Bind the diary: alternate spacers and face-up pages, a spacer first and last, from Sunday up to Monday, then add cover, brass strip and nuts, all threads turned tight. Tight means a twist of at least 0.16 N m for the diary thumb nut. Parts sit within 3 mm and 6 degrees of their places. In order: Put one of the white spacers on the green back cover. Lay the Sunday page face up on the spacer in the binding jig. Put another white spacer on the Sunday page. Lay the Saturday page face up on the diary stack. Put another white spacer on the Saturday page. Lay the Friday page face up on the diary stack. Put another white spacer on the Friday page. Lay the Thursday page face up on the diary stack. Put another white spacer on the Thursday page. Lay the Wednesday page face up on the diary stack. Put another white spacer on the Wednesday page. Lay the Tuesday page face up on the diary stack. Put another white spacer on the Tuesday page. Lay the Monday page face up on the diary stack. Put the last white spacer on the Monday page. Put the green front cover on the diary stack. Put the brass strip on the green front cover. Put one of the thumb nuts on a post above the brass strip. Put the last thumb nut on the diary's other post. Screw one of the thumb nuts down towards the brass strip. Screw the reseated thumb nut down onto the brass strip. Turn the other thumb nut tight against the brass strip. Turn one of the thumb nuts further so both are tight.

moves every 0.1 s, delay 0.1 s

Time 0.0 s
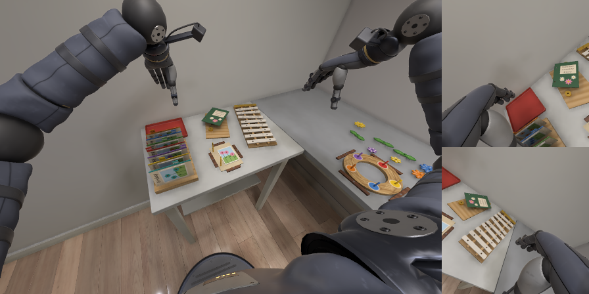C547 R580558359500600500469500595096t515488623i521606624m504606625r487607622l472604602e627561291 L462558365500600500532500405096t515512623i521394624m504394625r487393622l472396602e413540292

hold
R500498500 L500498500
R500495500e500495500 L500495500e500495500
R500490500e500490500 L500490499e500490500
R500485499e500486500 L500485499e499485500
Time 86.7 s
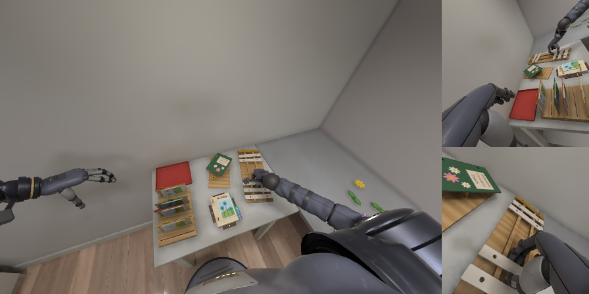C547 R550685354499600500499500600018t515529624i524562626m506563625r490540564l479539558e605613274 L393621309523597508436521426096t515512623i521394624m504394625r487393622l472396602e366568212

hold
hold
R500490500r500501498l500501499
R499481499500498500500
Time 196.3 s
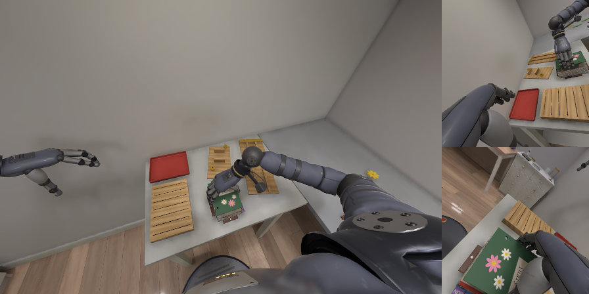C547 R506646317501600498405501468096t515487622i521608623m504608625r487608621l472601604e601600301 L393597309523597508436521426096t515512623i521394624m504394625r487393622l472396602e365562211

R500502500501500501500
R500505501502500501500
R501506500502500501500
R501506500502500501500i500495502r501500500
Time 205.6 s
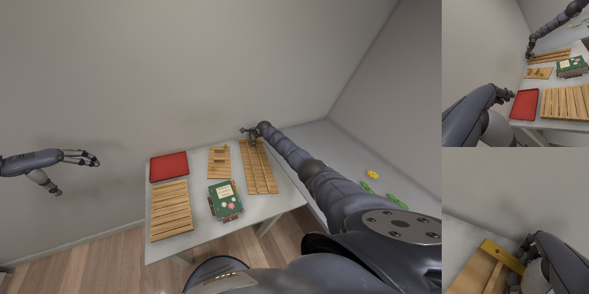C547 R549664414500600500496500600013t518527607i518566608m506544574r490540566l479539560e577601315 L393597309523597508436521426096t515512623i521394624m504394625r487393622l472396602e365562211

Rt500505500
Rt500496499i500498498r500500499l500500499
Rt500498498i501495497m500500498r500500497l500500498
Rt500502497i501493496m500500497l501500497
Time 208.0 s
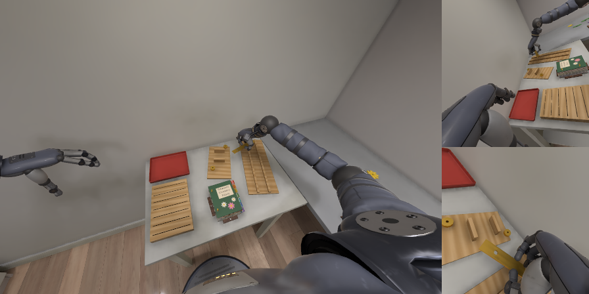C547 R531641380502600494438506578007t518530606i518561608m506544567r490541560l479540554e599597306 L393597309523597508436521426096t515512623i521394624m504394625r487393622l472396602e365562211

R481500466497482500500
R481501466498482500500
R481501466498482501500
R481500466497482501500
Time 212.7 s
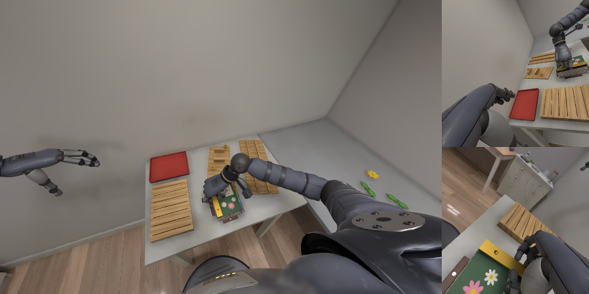C547 R495653315498600498405497467007t518530606i518561608m506544567r490541560l479540554e592608300 L393597309523597508436521426096t515512623i521394624m504394625r487393622l472396602e365562211

Rt500501500i500499500
Rt500499500i500501500
Rt500498500i500502500
Rt500496501i500504500
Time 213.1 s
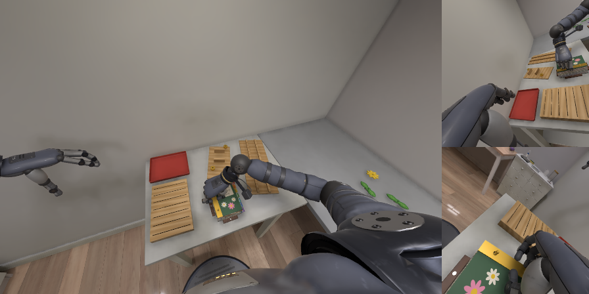C547 R495654315498600498405497467008t518530607i518562608m506544567r490541560l479540554e591609300 L393597309523597508436521426096t515512623i521394624m504394625r487393622l472396602e365562211

Rt499492501i499509500m500500503r500500502l500500502
Rt499495500m500500505l500500503
Rt499498499i499505499m500500505r500500502
Rm500500504r500500502
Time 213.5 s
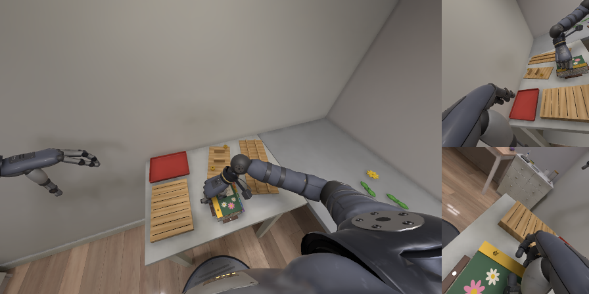C547 R495654315498600498405497467019t517523607i518570608m506544570r490541561l479540556e591609300 L393597309523597508436521426096t515512623i521394624m504394625r487393622l472396602e365562211

Rr500500502l500500502
Rr500500502
Rr500500502
Rr500500502l500499501
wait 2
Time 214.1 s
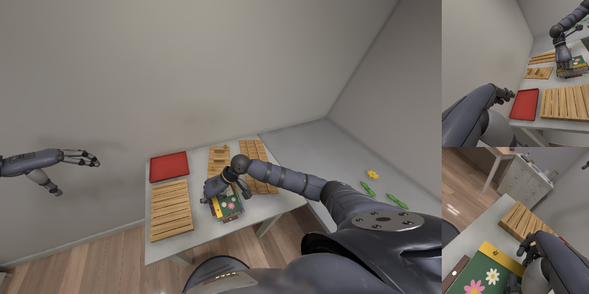C547 R495654315498600498405497467019t517523607i517571607m506544574r490541566l478539559e591609300 L393597309523597508436521426096t515512623i521394624m504394625r487393622l472396602e365562211

R500495500
R500489500l501500500
R500483500
R500479500
R500481500
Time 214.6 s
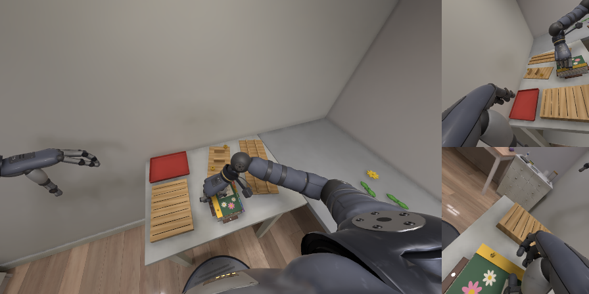C547 R495650315498600498405497467019t517523607i517571607m506544574r490541566l479539559e592608301 L393597309523597508436521426096t515512623i521394624m504394625r487393622l472396602e365562211

R500486500
R501493500
hold
hold
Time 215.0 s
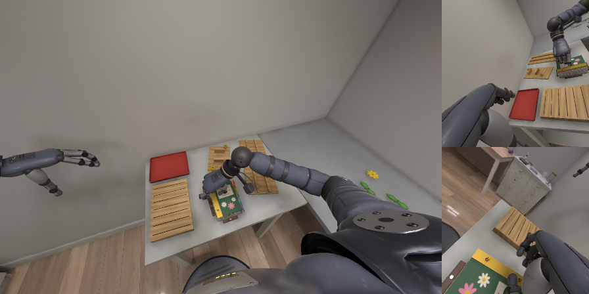C547 R495644315498600498405497467019t517523607i517571607m506544574r490541566l479539559e592606302 L393597309523597508436521426096t515512623i521394624m504394625r487393622l472396602e365562211

hold
Rt500499501i500501502m500500501
Rt501495509i500508511m500501512
Rt502483516i501521517m499509532
Rt499472515i504527513m499538546
Rt500473506i505522504m501559535
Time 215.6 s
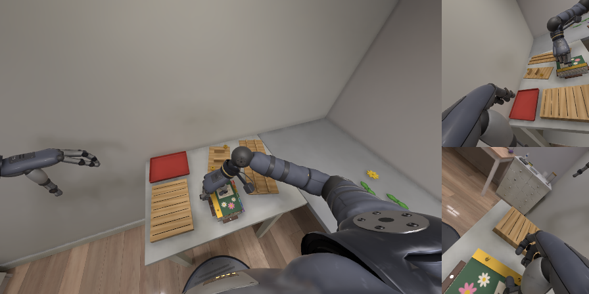C547 R495644315498600498405497467033t518516617i517583620m506544590r490541566l479539559e592606302 L393597309523597508436521426096t515512623i521394624m504394625r487393622l472396602e365562211

Rt498484500i505511499m501544515
Rt498492498i503504499m501526501
Ri502502500m500510500
hold
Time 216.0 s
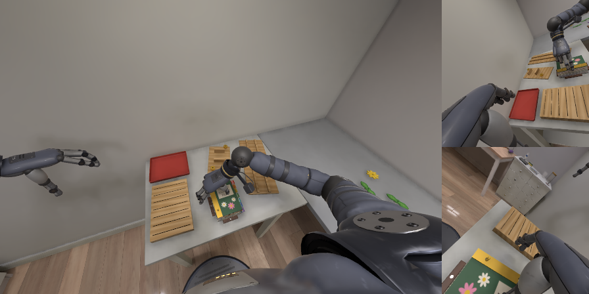C547 R495644315498600498405497467096t516489623i523605624m506601625r490541566l479539559e592606302 L393597309523597508436521426096t515512623i521394624m504394625r487393622l472396602e365562211

hold
R499498509500502500500t500504501i500496501m500498500
R498496520501505499500t500516502i500487501m500490500
R497494535501507499500t500518502i500486501m500488500
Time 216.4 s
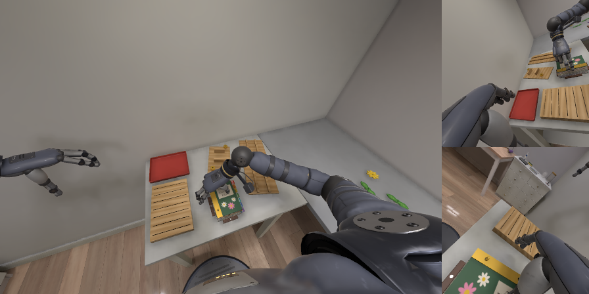C547 R495644317498600498405497468096t515488623i524605625m506606625r490541566l479539559e592606303 L393597309523597508436521426096t515512623i521394624m504394625r487393622l472396602e365562211

R496494546501509499500t500514501i500489500m500488500
R496494553501511499500t500511500i500489500m500488500
R495496555501513499500t500512500i500489500m500488500
R495501556501513499500t500512500i500489500m500488500
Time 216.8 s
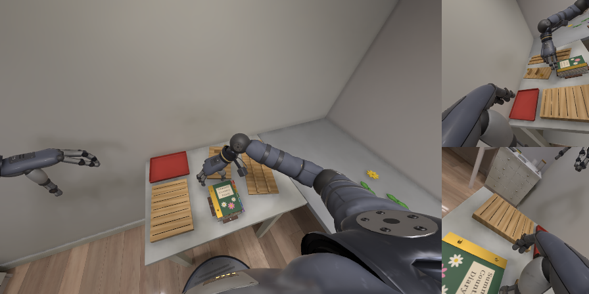C547 R493641335499600500402499481066t515508625i524587626m506590625r490541566l479539559e587604308 L393597309523597508436521426096t515512623i521394624m504394625r487393622l472396602e365562211

R496506554500512500500t500510500i500489500m501488500
R497514546500511500500t500500499i500499500m500499500
R498521536501509500500t500506498i500495499m500496499r500500499l500500499
R499523520t500499500i500498500m500499500r500499500l500500501
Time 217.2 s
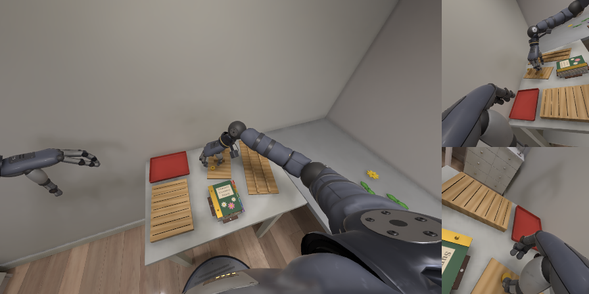C547 R491644357500600499400500499041t515519625i524575626m506577625r490541566l479539559e578603314 L393597309523597508436521426096t515512623i521394624m504394625r487393622l472396602e365562211

R500521506t500506499i500495499m500495499r500500499l500500499
R500514499t500500501i500499500m500497500r500500501l500500501
Rt500504500i500498500l500499500
Rt501509498i500495499m500496499r500500498l500500498
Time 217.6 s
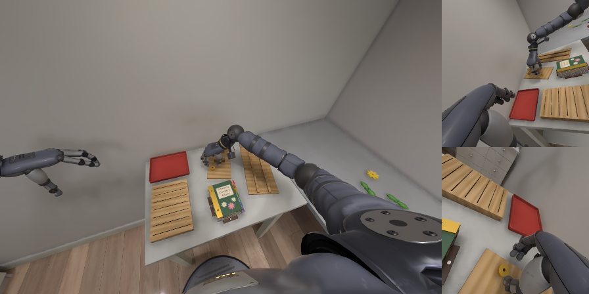C547 R491652363500600500400500503035t515523624i524572625m506573625r490540565l479539559e575605313 L393597309523597508436521426096t515512623i521394624m504394625r487393622l472396602e365562211

Rt500499500i500501500m500499500r499500500l501500500
Rr500500501l500500501
Ri500503501
hold
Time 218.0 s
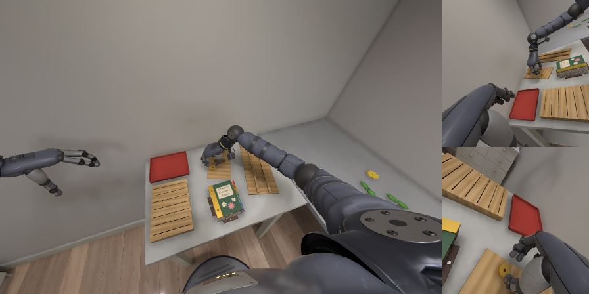C547 R491652362500600500400500503032t515524624i524571625m506571625r490540566l479539559e575605313 L393597309523597508436521426096t515512623i521394624m504394625r487393622l472396602e365562211

R501505500500501500500
R501511500
R500514500
R500514500
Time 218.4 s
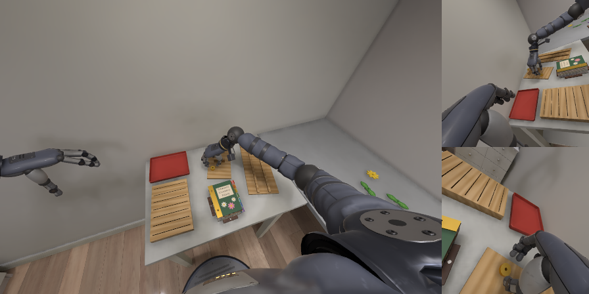C547 R491654363500600500400500504035t515522624i524572625m506572625r490540566l478539560e574605313 L393597309523597508436521426096t515512623i521394624m504394625r487393622l472396602e365562211

R500514500
R501512499
R500507499
R500502500
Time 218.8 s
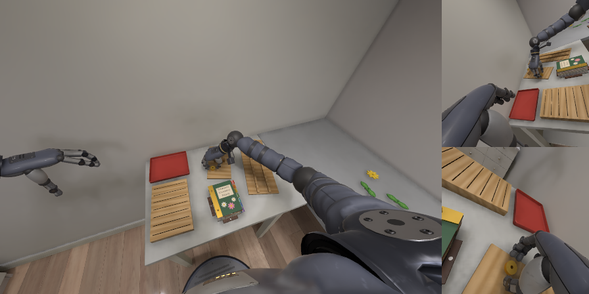C547 R491660362500600500400500504035t515522624i524572625m506572625r490540566l478539560e573607311 L393597309523597508436521426096t515512623i521394624m504394625r487393622l472396602e365562211

hold
Rt500504500i500495500m500497500
Rt500511500i500488500m500489500
Rt500503500i500499500m500499500
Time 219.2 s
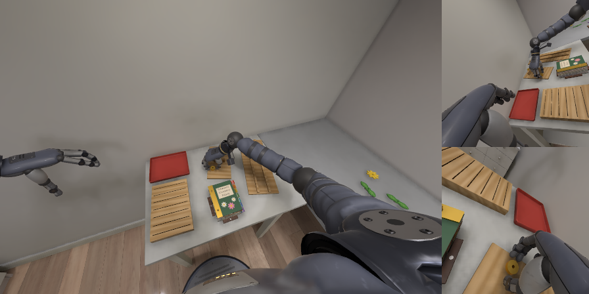C547 R491661362500600500400500504030t515524624i524569626m506570625r490540566l478539560e573607311 L393597309523597508436521426096t515512623i521394624m504394625r487393622l472396602e365562211

Rt500508498i499497499m500497499r500500498l501500499
Rt500501500i500497500m500499500r499500500
Rt500507499i500493499m500495499r500500499
Rt501512497i499491498m500493498r500500497l500500498
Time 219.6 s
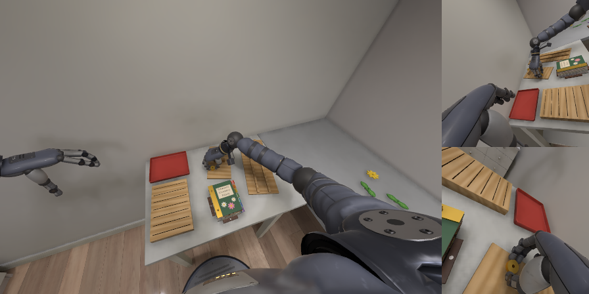C547 R491661362500600500400500504020t515529624i524564626m506566625r490540565l479539559e573607311 L393597309523597508436521426096t515512623i521394624m504394625r487393622l472396602e365562211

Rt502516495m500492498l501500497
Ri499493498r500500497
Rt502516495i499492497m500492497r500500497l501501497
hold
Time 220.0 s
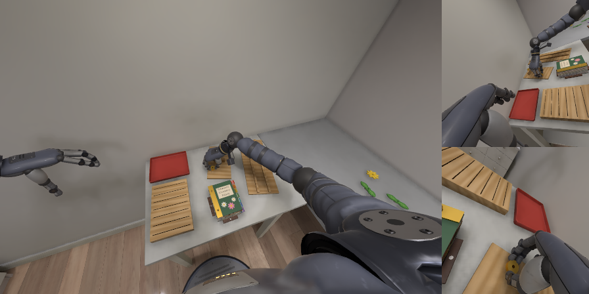C547 R491661362500600500400500504017t515531624i524562625m506564625r490540562l480539556e573607311 L393597309523597508436521426096t515512623i521394624m504394625r487393622l472396602e365562211

Ri499492498r500500497l500500498
Rm499492497r500501497l500500498
R500498500
R500491500
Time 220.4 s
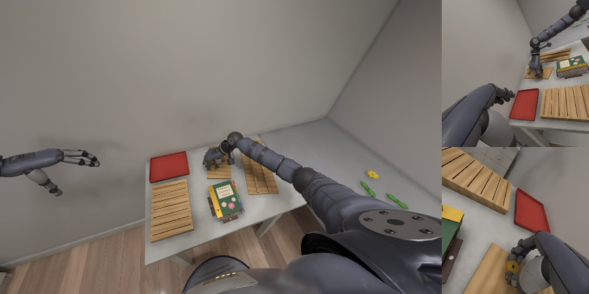C547 R491661362500600500400500504017t515531624i524562625m506564625r491541558l479540553e573607311 L393597309523597508436521426096t515512623i521394624m504394625r487393622l472396602e365562211

R500481499r499501498l500501499
R501470493499499500500
R503464485499497500500
R504465471500495500500r500502499l500501499
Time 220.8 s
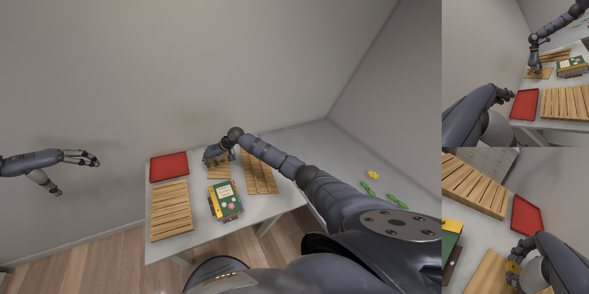C547 R491651360500600500400500503017t515531624i524562626m506564625r490542557l479541552e575605312 L393597309523597508436521426096t515512623i521394624m504394625r487393622l472396602e365562211

R506471458500493500500
R507480449499492500500
R508487447499492500500e524497489
R508494445499491500500
